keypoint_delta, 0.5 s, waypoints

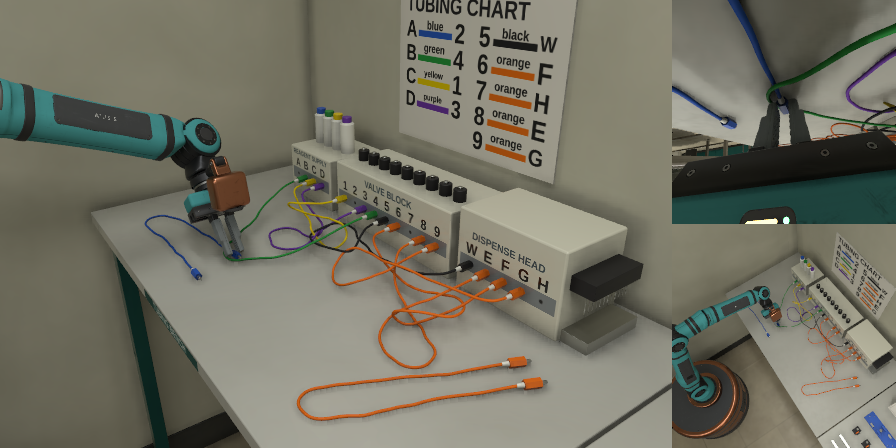R -216 515 1026, 34 80 -50, 82 0 57, 13. Camera 1384, -1 42 91, 100 3 0

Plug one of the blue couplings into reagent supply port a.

R501457500510500507488499492
